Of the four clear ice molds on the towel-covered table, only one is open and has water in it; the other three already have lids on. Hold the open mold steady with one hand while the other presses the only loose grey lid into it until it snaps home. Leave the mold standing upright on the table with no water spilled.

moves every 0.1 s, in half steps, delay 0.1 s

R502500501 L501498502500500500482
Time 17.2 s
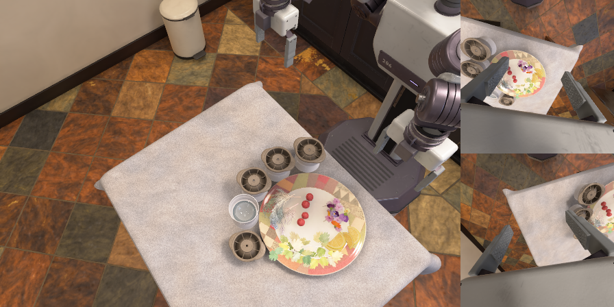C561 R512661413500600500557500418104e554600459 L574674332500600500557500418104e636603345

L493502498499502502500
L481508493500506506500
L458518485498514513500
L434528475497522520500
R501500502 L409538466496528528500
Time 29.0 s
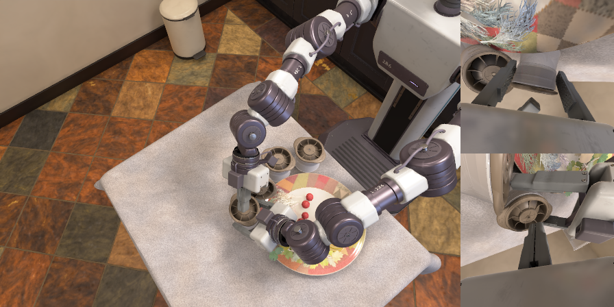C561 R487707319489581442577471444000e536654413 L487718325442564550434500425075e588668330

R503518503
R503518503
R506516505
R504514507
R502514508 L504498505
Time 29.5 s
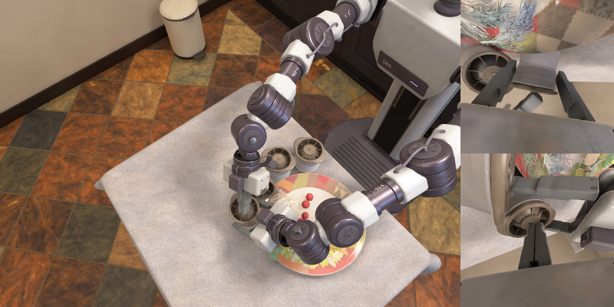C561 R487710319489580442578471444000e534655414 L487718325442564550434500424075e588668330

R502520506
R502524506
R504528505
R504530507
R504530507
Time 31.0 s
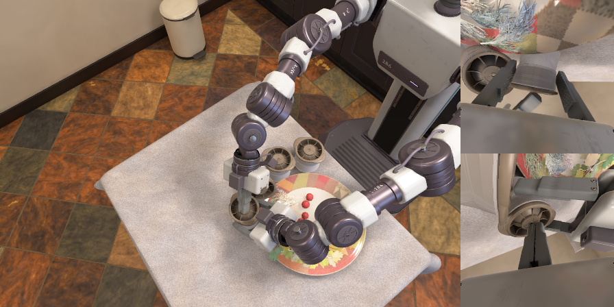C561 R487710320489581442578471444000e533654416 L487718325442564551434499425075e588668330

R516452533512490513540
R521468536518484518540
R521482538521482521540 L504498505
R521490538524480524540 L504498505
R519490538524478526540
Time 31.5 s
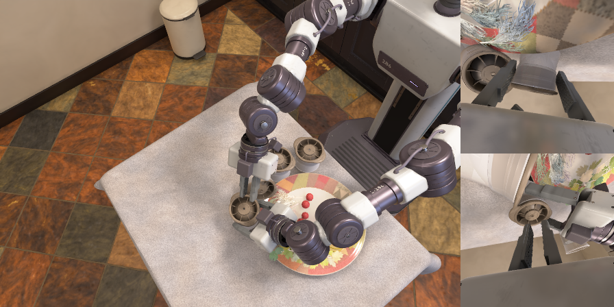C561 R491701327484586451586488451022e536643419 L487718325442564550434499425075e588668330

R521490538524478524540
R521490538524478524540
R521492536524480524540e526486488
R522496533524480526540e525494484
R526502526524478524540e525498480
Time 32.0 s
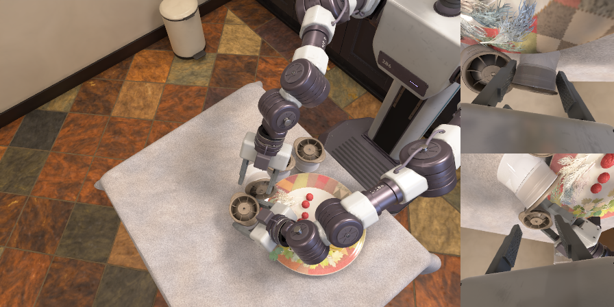C561 R495699335472589465593516468067e541634419 L487718325442564550434499425075e588668330

R527506521524478524533e527498478
R526510519524480524500e528502473
R528510517524480526500e528508473
R527510515524478524500e526508474
R525508516521480523500e525506478
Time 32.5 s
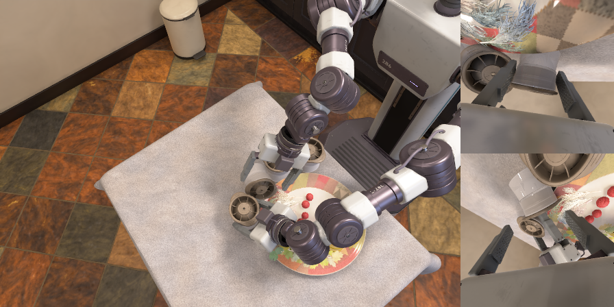C561 R501701339458588477591541491104e547632416 L487718325442564550434499425075e588668330

R518506513517486516500e522504483
R514504511512490511500
hold
hold
hold
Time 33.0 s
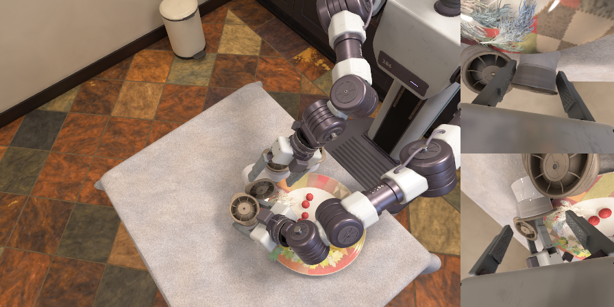C561 R505703340451585482586550505104e552631413 L487718325442564550434499425075e588668330

hold
hold
hold
R502498506
R504498507
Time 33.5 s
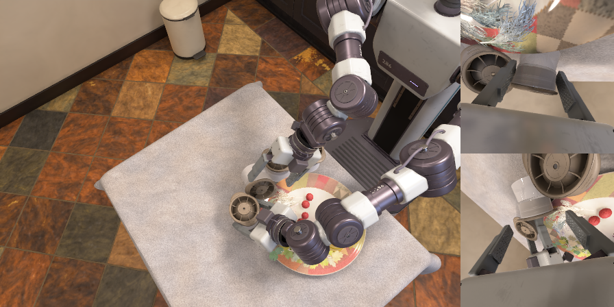C561 R505702340451585482586550505104e552631413 L487718325442564550434499425075e588668330

hold
hold
hold
R499498502
R498500501501500502500
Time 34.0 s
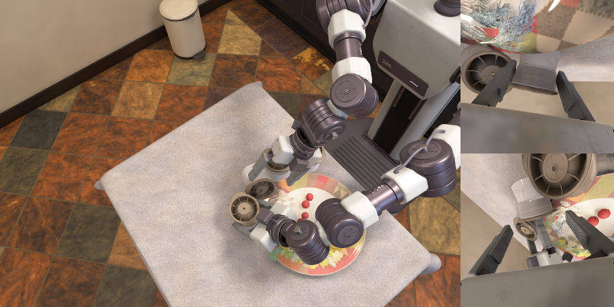C561 R505702341451585482586550505104e552631414 L487718325442564550434499425075e588668330

R498504499
R495508497502502501500
R493508498e503530476
R495508497504502499500e504534478
R496506499e504530478
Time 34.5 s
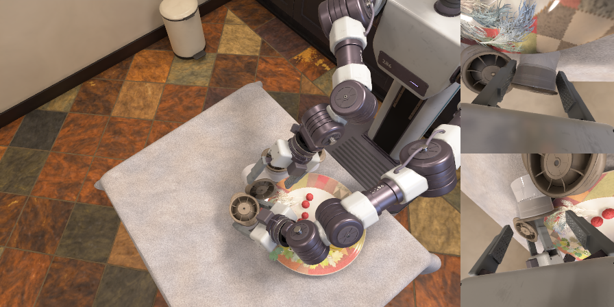C561 R504704339451586484586551505104e553635410 L487718325442564550434499425075e588668330

R496508499
R496508499502500501500
R494508500
R496508499
R494508502500502500500
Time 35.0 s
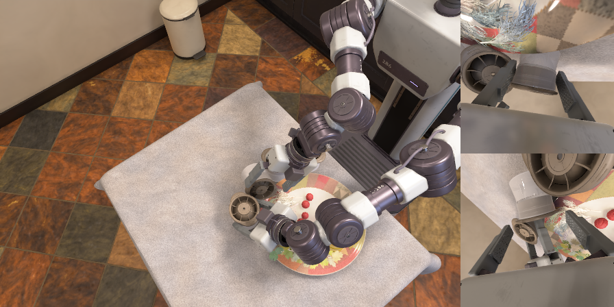C561 R502706338451586486586551506104e554639408 L487718325442564550434499425075e588668330

R495510504
R495510504
R497510503
R494508502
R494510502
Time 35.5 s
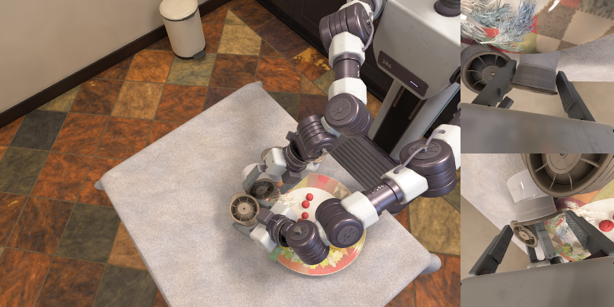C561 R501709338451586486586550505104e554641406 L487718325442564550434499425075e588668330

R495510504
R495510504
R495508504
R497510503
R497510503
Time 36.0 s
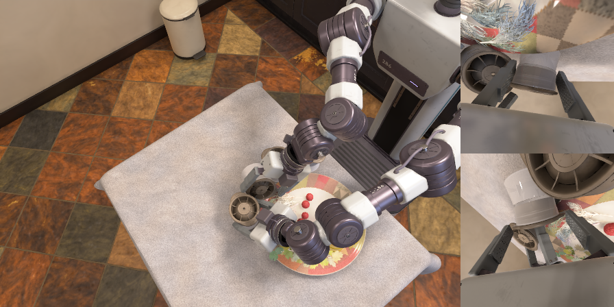C561 R499711337451586486586550505104e553643406 L487718325442564550434499425075e588668330

R495508504
R495506504
hold
hold
R501498504
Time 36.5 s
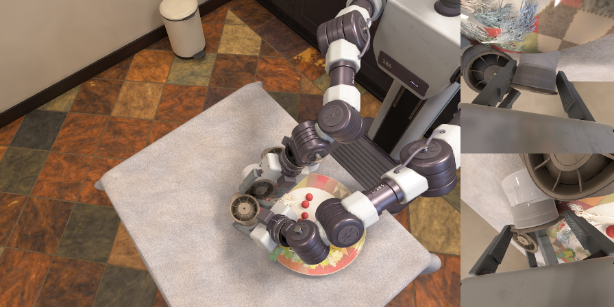C561 R498713337451586486586550505104e553645405 L487718325442564550434499425075e588668330

hold
hold
R502500506
hold
hold
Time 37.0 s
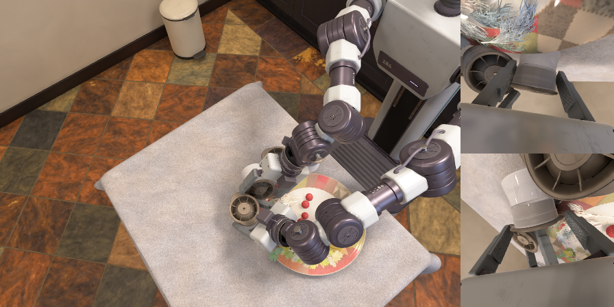C561 R498713337451586486586550505104e553645405 L487718325442564550434499425075e588668330

hold
hold
hold
hold
hold
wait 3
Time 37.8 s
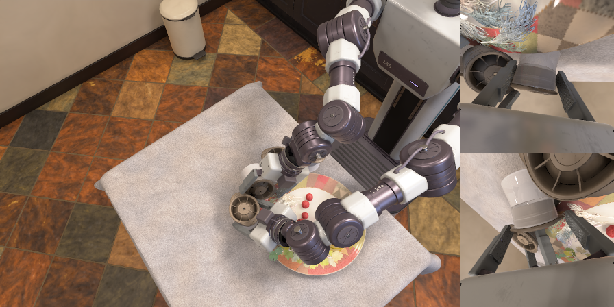C561 R498713337451586486586550505104e553645405 L487718325442564550434499425075e588668330

hold
hold
hold
hold
hold
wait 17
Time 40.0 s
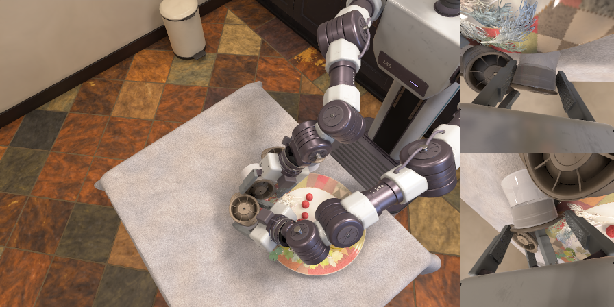C561 R498713337451586486586550505104e553645405 L487718325442564550434499425075e588668330

hold
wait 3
R501500504500500500489
hold
hold
R502498506
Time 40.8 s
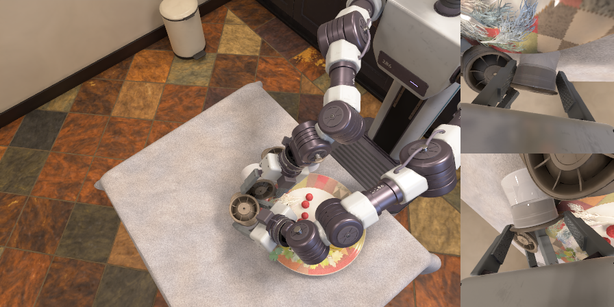C561 R498713337451586486586550505097e553645405 L487718325442564550434499425075e588668330

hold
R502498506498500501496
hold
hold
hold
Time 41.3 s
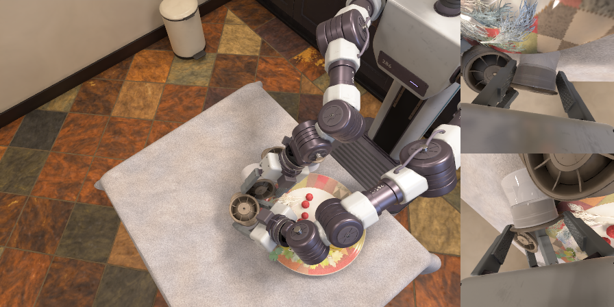C561 R498713337450586486586551505096e552644406 L487718325442564550434499425075e588668330

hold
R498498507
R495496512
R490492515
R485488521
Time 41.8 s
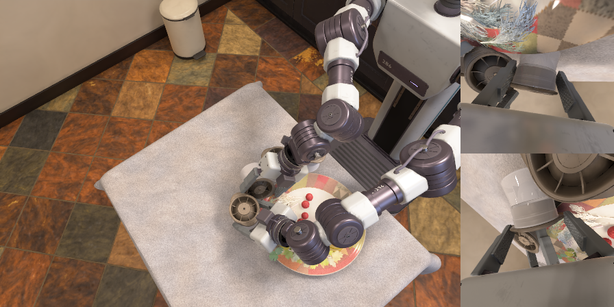C561 R497712338451586486586551505096e551643407 L487718325442564550434499425075e588668330

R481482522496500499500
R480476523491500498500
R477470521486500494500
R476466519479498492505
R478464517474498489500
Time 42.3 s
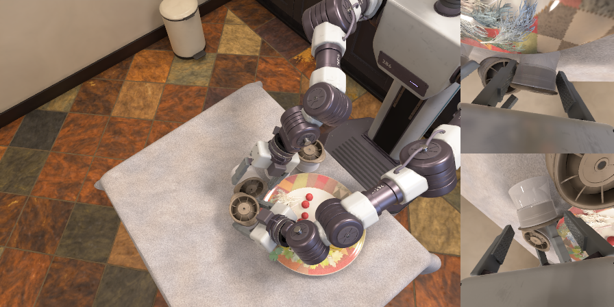C561 R492707342452586480587549502098e545639413 L487718325442564550434499425075e588668330

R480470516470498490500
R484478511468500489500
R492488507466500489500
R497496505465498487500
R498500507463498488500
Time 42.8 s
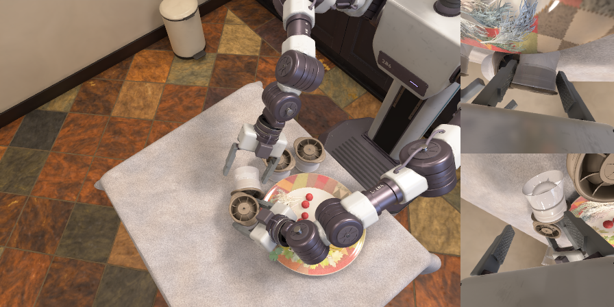C561 R488702344460581458591540491097e529635432 L487718325442564550434499425075e588668330

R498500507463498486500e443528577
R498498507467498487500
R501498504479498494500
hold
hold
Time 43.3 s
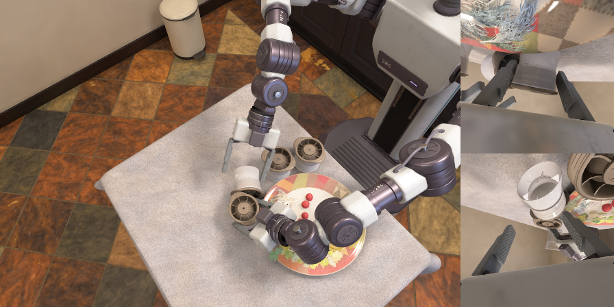C561 R488702345467571438594529483093e517640450 L487718325442564550434499425075e588668330

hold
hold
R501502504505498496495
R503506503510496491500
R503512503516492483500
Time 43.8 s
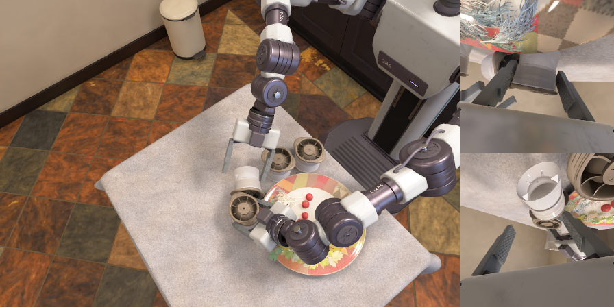C561 R488703345469573439595528485090e517640450 L487718325442564550434499425075e588668330

R504518505522490477500
R504520507526488474500
R506520507528488473500
R507520508528488473500
R508520506526488474500
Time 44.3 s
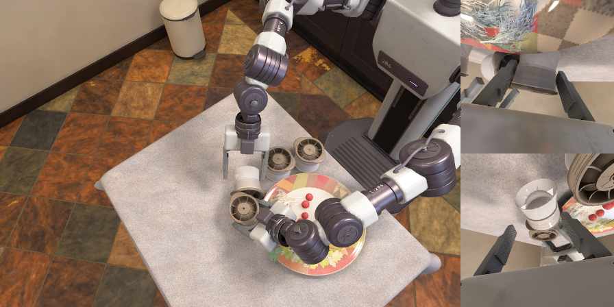C561 R488708346493589456600508499088e524642434 L487718325442564550434499425075e588668330

R507522502520490477500
R510524497514492485500
R508528493
R507534494
R504534493500500500500
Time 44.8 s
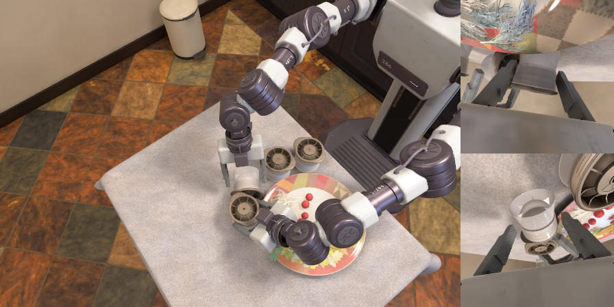C561 R489715344505594466600496505088e532651418 L487718325442564550434499425075e588668330

R505532494
R505524496
R506516498
R504508501
hold
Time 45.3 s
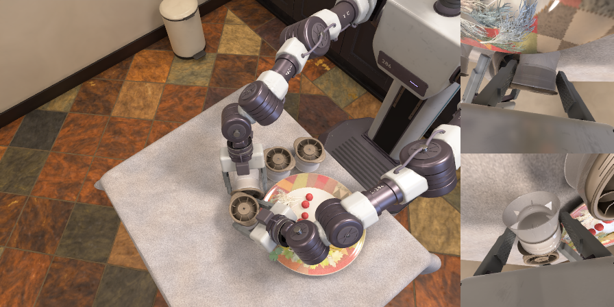C561 R490721342505594466600496505088e533655416 L487718325442564550434499425075e588668330

hold
R504498507500500500481
hold
hold
hold
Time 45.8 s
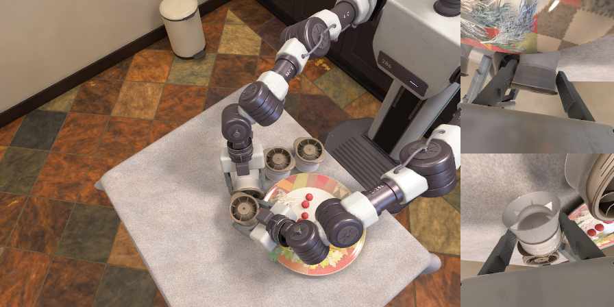C561 R490721342505594466600496505077e533655416 L487718325442564550434499425075e588668330

hold
hold
R504498505500502500492
hold
hold
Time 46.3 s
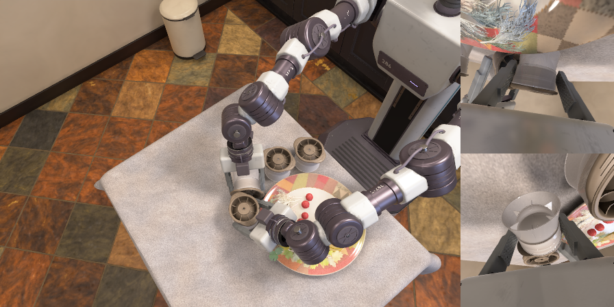C561 R490721342505594466600496505076e533655415 L487718325442564550434499425075e588668330

hold
hold
hold
hold
hold
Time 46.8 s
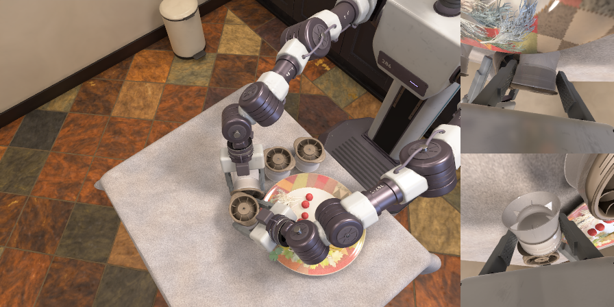C561 R490721342505594466600496504076e533655415 L487718325442564550434499425075e588668330

R505498509
hold
hold
hold
R501498510
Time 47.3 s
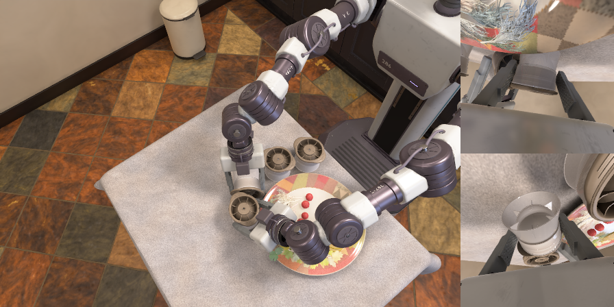C561 R490721342505594466600496504076e533655416 L487718325442564550434499425075e588668330

R496496516
R487492527498498501500
R480488537499494498500
R472486554499488498500
R472486567502482499500
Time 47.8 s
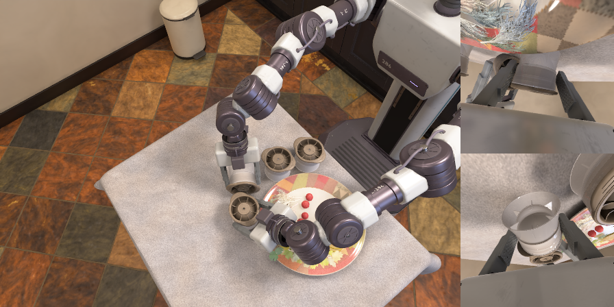C561 R486719348507594466600495508076e530653420 L487718325442564550434499425075e588668330

R475486578502476499500
R480486583501470498500
R495490583503464497500
R510494578503462497500 L506498505500500500512
R528496573503460497500
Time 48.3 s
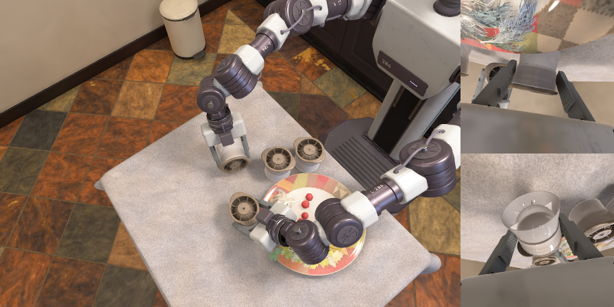C561 R481717365516594470595494531076e524648430 L487718325442564550434499425075e588668330

R535498571503458497500
R541500569503458497500
R541500569503458497500 L505498503
R541498569503458497500e498482523 L508494500
R539500568504458499500e500490513 L515486496
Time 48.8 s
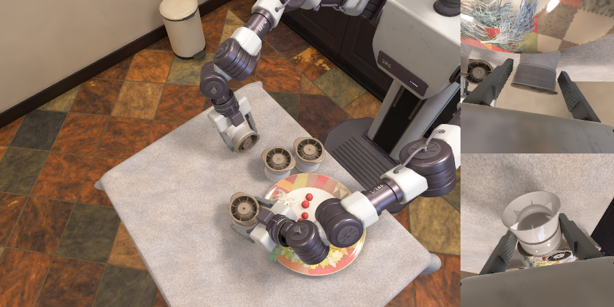C561 R490717382526594480578491562076e521639443 L487718325442564551434500425087e588668330

R541502563504456499500e498494509 L525474486
R544504558505458496500e500494506 L535464477500500500517
R546506551505460496500e501496504 L545454470
R543510546503464497500e499500502 L555444467
R532512532502474499500e498504499 L562434471
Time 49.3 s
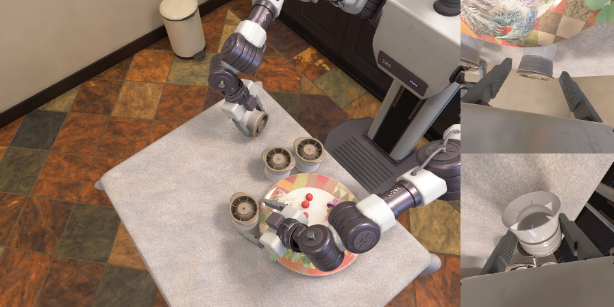C561 R500718396533594495549488586076e520635449 L495709318442564550434500425101e596660324

R521512521502484499500e496510495 L568426476
R512510511e495514489 L570424482
R506508505 L565426487
R502506501500500500500 L552440491
L536460496
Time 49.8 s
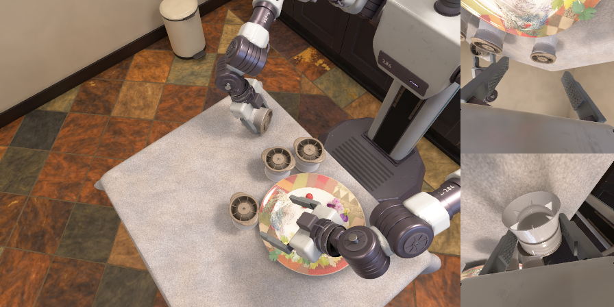C561 R503721399534594498543487589076e519636450 L509693314442564550434499425104e610648319

L518480499
L507492502
hold
hold
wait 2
L503498503
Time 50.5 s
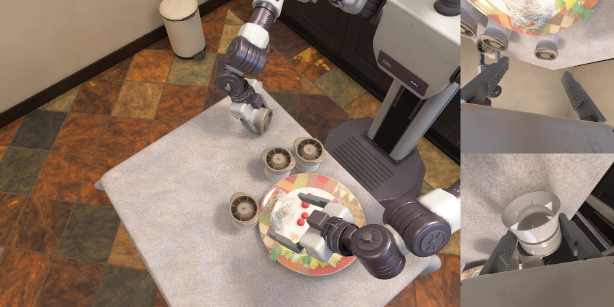C561 R503721399534594498543486589076e519637450 L512690313442564551434500425104e614645318

L504498505
hold
hold
hold
R501500502500500500510
hold
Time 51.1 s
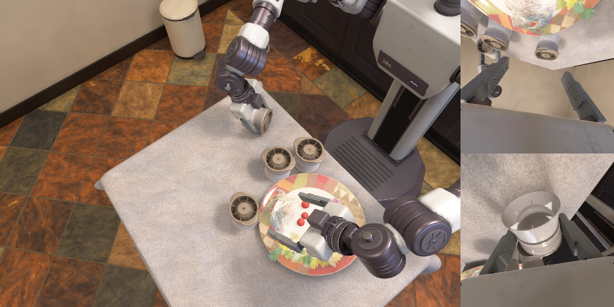C561 R503721399534594498543486589078e519637450 L513689313442564551434500425104e614644318

hold
hold
R503498503
hold
hold
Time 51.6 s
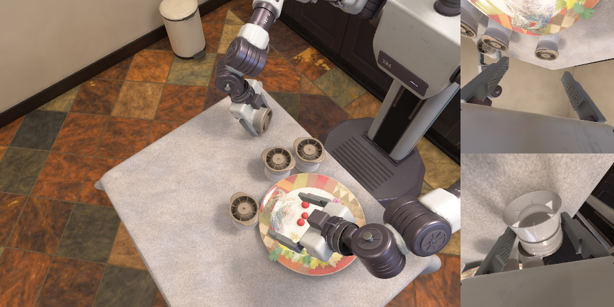C561 R503721399534594498543486589086e519637450 L513689313442564551434500425104e614644318

R501500502502500506500
R499500502504498513500
R497500505507496523500
R495500506510496528500
R493500506512496534500
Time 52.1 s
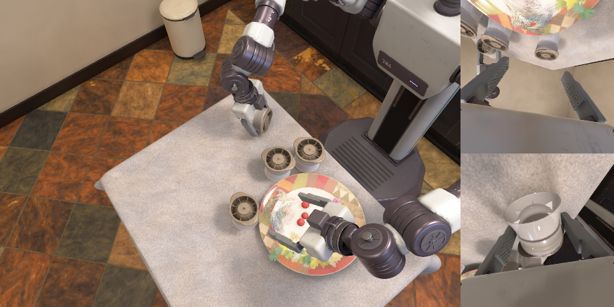C561 R502721399524597502543488590086e520635450 L513690313442564551434500425104e614644318

R493500506513498536500
R493498506513498536500
R493498506512496534500
R492498507512496534500
R492498507513496536500
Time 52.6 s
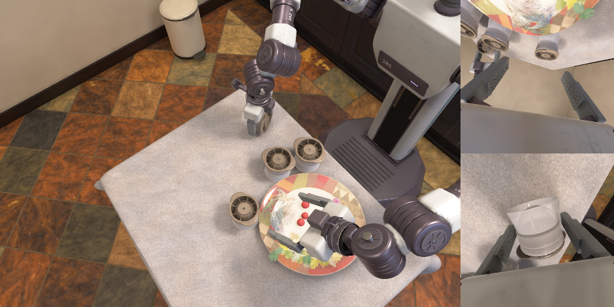C561 R500721400495599513543491590086e525629447 L513689313442564551434500425104e614644318

R492496507513496536500
R493496504513496536500
R493498506513496536500
R493496506512496534500
R495496506510498526500
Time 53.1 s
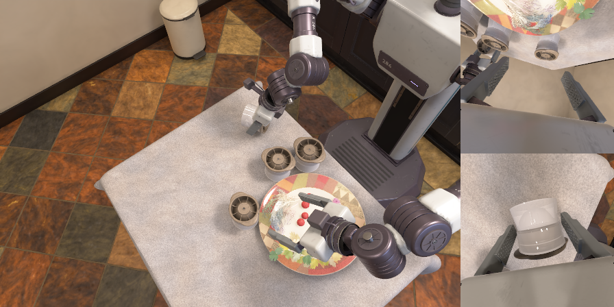C561 R498721401465591522543494590086e531626439 L513690313442564551434500425104e614644318

R497496503506498519500
hold
R499498504501500504500
hold
hold
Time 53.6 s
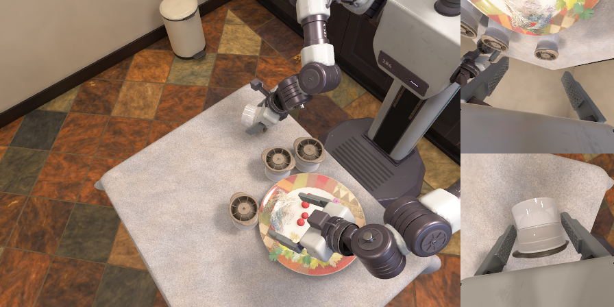C561 R497720401455585526542495590086e535626434 L513690313442564551434500425104e614644318

hold
hold
R501500502
R500500500
hold
R500500500
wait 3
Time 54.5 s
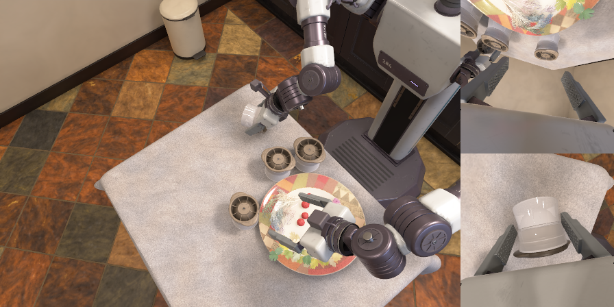C561 R497720401455585526542495590086e535627433 L513690313442564551434500425104e614644318

R500498506
R498496509499502498500
R499496511499504498500
R498496509499504498500
R500496506499502498500
hold
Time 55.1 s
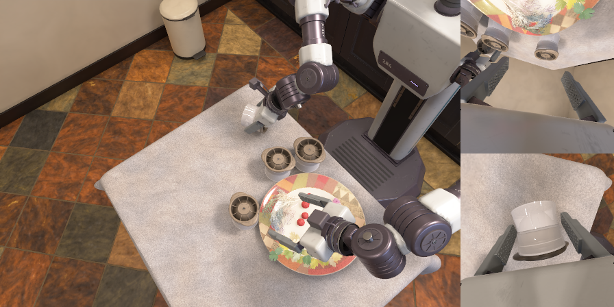C561 R496720402457586526544495589086e534626434 L513690313442564551434500425104e614644318

R501498504
R501500504500500500483
hold
hold
hold
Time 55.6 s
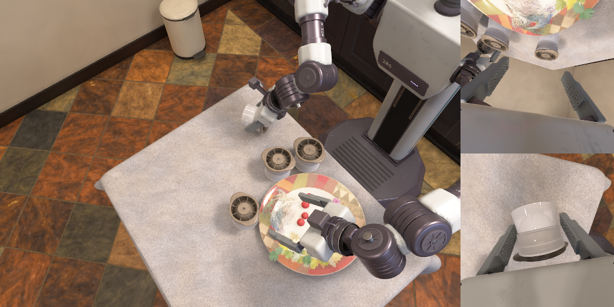C561 R496720402457586527544495589075e534626434 L513690313442564551434500425104e614644318

hold
hold
R501498502498500501494
hold
hold
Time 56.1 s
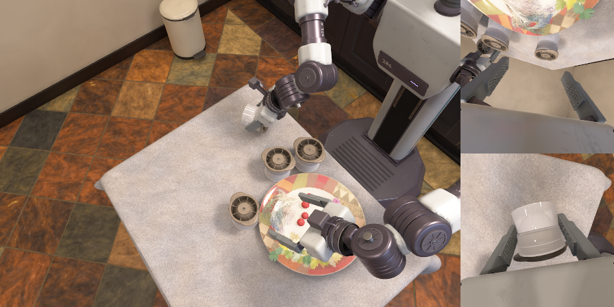C561 R496720402457586526544495589074e534626434 L513690313442564551434500425104e614644318

R501494504499500498500
R501488502497502497500
R499482498491506492500
R496480495484508488500
R491484492478510481500
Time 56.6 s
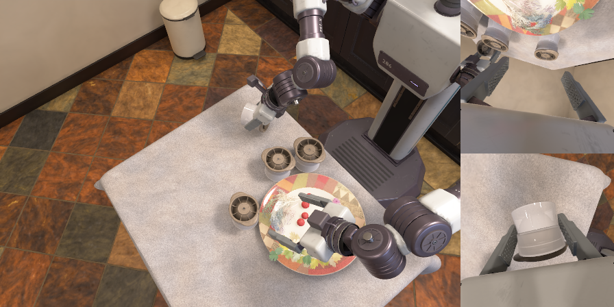C561 R496717401462590523547498588074e533625438 L513690313442564551434500425104e614644318

R486490487475512478500
R484494482472514475500
R484496480472516475500
R484496480470516475500e468520539
R484496480470516475500e469522536
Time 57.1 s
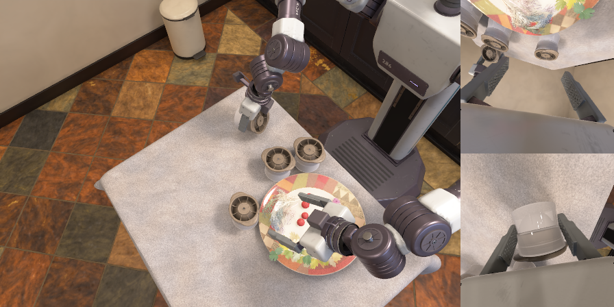C561 R492716397482598505558507581074e525627449 L513690313442564551434500425104e614644318

R486494479470514475500 L503496503
R483494478469514474500
R483494478469514474500
R484494475471516473500
R489494470472516475500
